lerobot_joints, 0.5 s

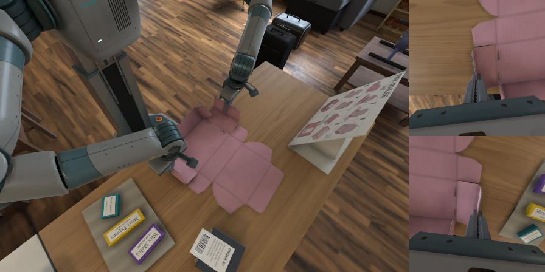R joints 81 39 -103 107 84 -78 69, 524 -198 62, -14 -2 -99, -1 -100 2, 2. L joints 83 37 -106 106 85 -76 70, 525 184 62, -14 2 -99, -1 -100 -2, 2. Torso joints 769. Base. Camera 785 -344 740, -31 43 -85, 79 61 2
{"right_j1.pos": 80.7, "right_j2.pos": 39.3, "right_j3.pos": -103.3, "right_j4.pos": 106.9, "right_j5.pos": 84.3, "right_j6.pos": -77.6, "right_j7.pos": 69.0, "right_grip.pos": 2, "left_j1.pos": 82.8, "left_j2.pos": 37.0, "left_j3.pos": -106.3, "left_j4.pos": 106.4, "left_j5.pos": 85.4, "left_j6.pos": -75.6, "left_j7.pos": 69.9, "left_grip.pos": 2, "t1.pos": 769.3, "forward.pos": 0.0, "left.pos": 0.0, "turn_left.pos": 0.0}

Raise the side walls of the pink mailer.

{"right_j1.pos": 83.4, "right_j2.pos": 35.9, "right_j3.pos": -100.8, "right_j4.pos": 117.7, "right_j5.pos": 86.1, "right_j6.pos": -80.5, "right_j7.pos": 82.4, "right_grip.pos": 0, "left_j1.pos": 86.0, "left_j2.pos": 33.3, "left_j3.pos": -104.3, "left_j4.pos": 117.0, "left_j5.pos": 87.2, "left_j6.pos": -77.7, "left_j7.pos": 83.2, "left_grip.pos": 0, "t1.pos": 769.2, "forward.pos": -0.2, "left.pos": 0.0, "turn_left.pos": 0.0}
